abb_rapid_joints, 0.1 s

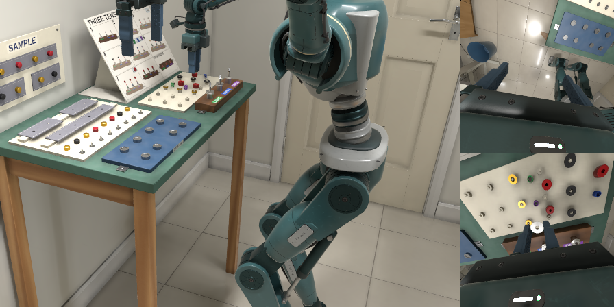R joints 107 37 -115 96 -77 75 -124, 485 -176 949, 0 0 -100, -3 -100 0, 25. L joints 10 130 1 94 130 -98 4, 333 464 1205, 0 0 -100, 0 -100 0, 110. Torso joints 386. Base. Camera -126 1332 1466, 26 -85 -45, -95 -32 5
T_ROB_R: MoveAbsJ [107.5,37.1,-114.8,96.1,-77.2,74.8,-124.1], vmax, fine, tool0;
T_ROB_R: g_MoveTo 25.1;
T_ROB_L: MoveAbsJ [9.5,129.7,0.9,93.8,130.3,-97.7,3.6], vmax, fine, tool0;
T_ROB_L: g_MoveTo 110.0;
Set_torso [385.8];
Set_base [0.0,0.0,0.0];

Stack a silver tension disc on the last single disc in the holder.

T_ROB_R: MoveAbsJ [110.8,46.7,-115.8,106.5,-78.8,76.5,-123.1], vmax, fine, tool0;
T_ROB_R: g_MoveTo 21.1;
Set_base [0.0,-0.1,0.0];
